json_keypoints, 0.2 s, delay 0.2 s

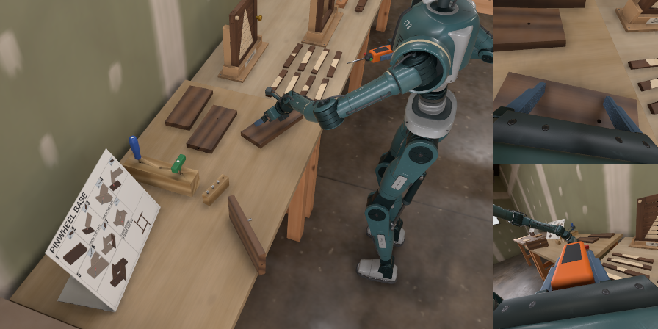R 219 -231 998, 70 71 1, 71 -70 1, 42. L 584 124 837, 60 -26 -76, -40 -92 0, 110. Base. Camera 30 1702 2240, 27 -65 -71, -93 -36 -2
{"right": {"points": [134.5, -316.5, 996.8, 197.0, -209.6, 997.4, 240.9, -253.0, 997.8]}, "left": {"points": [512.4, 154.8, 928.5, 558.3, 64.1, 837.5, 610.0, 183.4, 837.4]}, "base": [0.0, 0.0, 0.000]}

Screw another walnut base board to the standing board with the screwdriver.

{"right": {"points": [136.9, -316.3, 997.3, 203.0, -212.9, 997.8, 239.7, -249.2, 998.1]}, "left": {"points": [491.2, 169.0, 914.0, 540.2, 80.5, 822.5, 585.2, 202.5, 820.9]}, "base": [0.2, -0.1, -0.001]}
